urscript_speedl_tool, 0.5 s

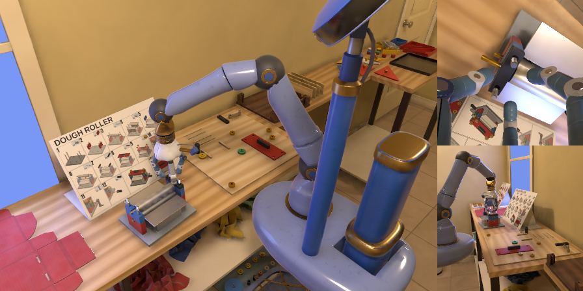R -164 768 910, 3 100 2, -69 4 -72, 45, tips 0 -30 147, 26 15 147, -27 16 147. Base. Camera 909, 0 58 82, 100 1 0

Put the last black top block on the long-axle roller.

speedl(in_tool([0.001, -0.004, -0.040, 0.00, 0.00, 0.00]), a=5)
rq_move(178)
set_thumb([0.000, 0.000, 0.000])
set_index([0.000, 0.000, 0.000])
set_middle([0.002, -0.001, -0.001])
set_base([0.000, 0.000, 0.000])
